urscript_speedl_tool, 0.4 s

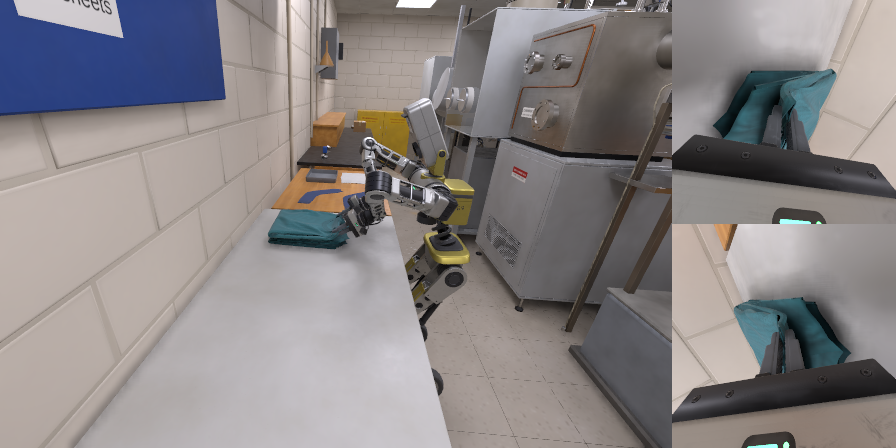R 45 586 1427, -83 55 9, 55 84 -6, 6. L 22 586 1225, -84 54 9, -54 -84 6, 8. Base. Camera 1501, 2 41 91, 100 -4 0

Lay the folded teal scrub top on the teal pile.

speedl(in_tool([-0.002, -0.008, 0.000, 0.03, 0.00, -0.01]), a=5) # right
rq_move(194) # right
speedl(in_tool([0.001, 0.004, 0.001, 0.00, 0.00, 0.00]), a=5) # left
rq_move(159) # left
set_base([0.000, 0.000, 0.000])
